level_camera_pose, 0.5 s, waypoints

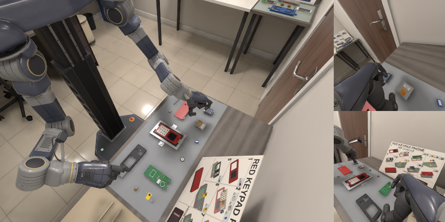R -195 602 183, 30 86 42, 94 -20 -28, 29, tips 16 16 107, 16 77 108, 6 43 74, -10 40 66, -21 40 59. L 151 669 451, 16 96 -22, -90 6 -43, 30, tips 16 -16 107, 16 -78 108, 6 -43 74, -10 -40 66, -22 -39 60. Base. Camera 736, -1 82 57, 100 2 0
R451651296530586542594480472029t500500500i500500500m500500500r500500500l500500500 L538667363516596478410506457030t500500500i500500500m500500500r500500500l500500500 B500500500

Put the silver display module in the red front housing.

R448650291536585539590479462030l500500499 L539674355515598486429501430030
